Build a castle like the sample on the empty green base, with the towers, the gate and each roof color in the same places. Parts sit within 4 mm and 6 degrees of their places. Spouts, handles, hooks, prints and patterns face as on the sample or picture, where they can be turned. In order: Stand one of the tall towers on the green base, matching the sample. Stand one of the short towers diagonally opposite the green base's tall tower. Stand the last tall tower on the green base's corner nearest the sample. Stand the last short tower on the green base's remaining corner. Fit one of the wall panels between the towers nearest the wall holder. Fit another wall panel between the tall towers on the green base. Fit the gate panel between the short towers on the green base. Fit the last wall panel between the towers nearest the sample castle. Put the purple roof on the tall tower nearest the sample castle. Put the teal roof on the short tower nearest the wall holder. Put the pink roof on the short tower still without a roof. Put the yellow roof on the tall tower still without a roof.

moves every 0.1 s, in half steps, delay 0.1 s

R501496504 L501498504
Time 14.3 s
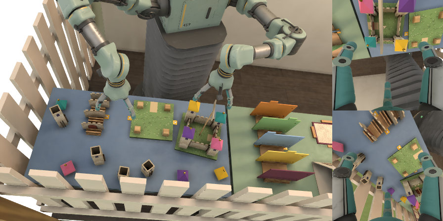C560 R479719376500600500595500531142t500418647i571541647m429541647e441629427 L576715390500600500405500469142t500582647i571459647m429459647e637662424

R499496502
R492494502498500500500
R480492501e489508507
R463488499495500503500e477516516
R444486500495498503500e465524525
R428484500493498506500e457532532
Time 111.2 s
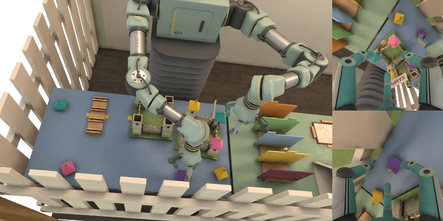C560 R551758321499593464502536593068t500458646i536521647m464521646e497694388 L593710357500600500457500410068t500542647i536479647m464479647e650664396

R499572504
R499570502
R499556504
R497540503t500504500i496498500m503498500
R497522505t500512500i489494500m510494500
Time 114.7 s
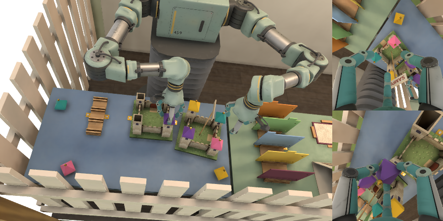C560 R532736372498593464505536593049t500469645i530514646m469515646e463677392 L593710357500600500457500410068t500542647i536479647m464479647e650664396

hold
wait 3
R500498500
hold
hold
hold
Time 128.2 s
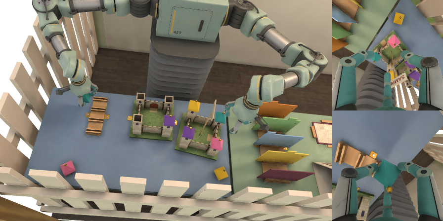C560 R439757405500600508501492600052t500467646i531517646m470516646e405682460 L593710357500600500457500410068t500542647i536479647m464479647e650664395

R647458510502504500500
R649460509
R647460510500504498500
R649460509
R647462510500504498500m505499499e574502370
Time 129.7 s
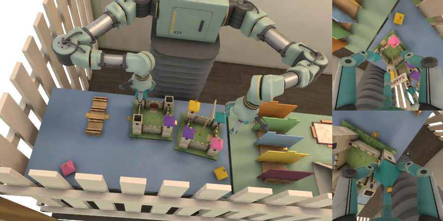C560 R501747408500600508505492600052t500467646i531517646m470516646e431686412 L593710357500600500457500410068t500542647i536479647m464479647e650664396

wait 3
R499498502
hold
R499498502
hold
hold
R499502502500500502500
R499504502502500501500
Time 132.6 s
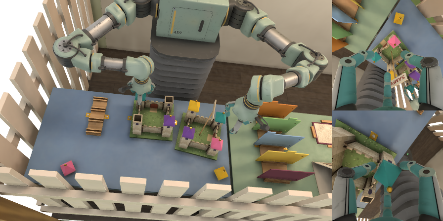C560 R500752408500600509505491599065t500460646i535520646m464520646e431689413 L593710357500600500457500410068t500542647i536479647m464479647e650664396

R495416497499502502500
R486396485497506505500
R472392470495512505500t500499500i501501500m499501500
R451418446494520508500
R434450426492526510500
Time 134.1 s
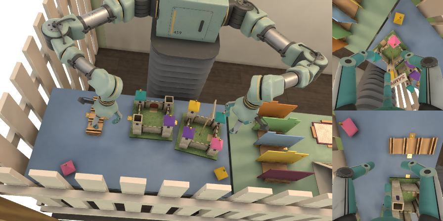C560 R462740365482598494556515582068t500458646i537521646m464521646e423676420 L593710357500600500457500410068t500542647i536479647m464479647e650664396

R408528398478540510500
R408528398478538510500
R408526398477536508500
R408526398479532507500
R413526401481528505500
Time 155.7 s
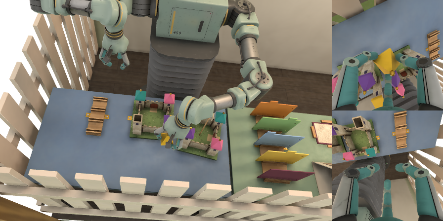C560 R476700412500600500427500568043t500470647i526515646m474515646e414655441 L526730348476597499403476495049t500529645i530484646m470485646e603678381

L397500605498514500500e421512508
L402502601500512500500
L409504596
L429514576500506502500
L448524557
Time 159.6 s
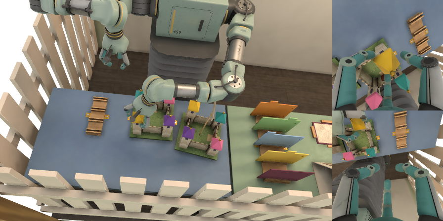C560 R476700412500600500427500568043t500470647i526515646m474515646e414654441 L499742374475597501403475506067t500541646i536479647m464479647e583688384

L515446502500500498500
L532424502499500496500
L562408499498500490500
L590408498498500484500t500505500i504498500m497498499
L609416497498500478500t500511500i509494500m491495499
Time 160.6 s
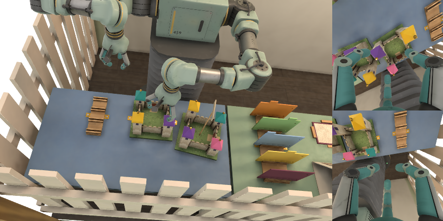C560 R476700412500600500427500568043t500470647i526515646m474515646e414655441 L525718373494600500400494506088t500552646i545474646m455474647e597665382

L525496500499500490500
hold
hold
hold
L503498503
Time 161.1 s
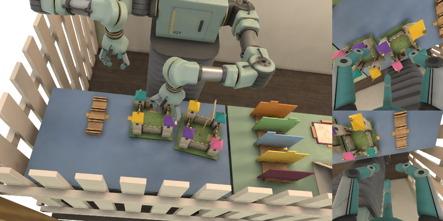C560 R476700412500600500427500568043t500470647i526515646m474515646e414655441 L529717373500600500400500507088t500552646i545474646m455474647e599662383

hold
hold
hold
hold
hold
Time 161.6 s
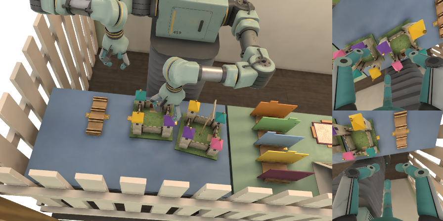C560 R476700412500600500427500568043t500470647i526515646m474515646e414655441 L529717373500600500400500506088t500552646i545474646m455474647e599662383

hold
hold
hold
hold
hold
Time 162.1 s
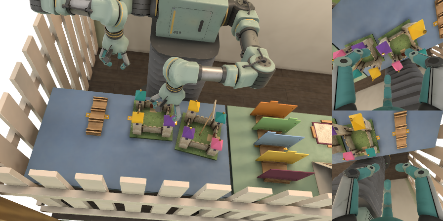C560 R476700412500600500427500568043t500470647i526515646m474515646e414655441 L529717373500600500400500506088t500552646i545474646m455474647e599662383

done
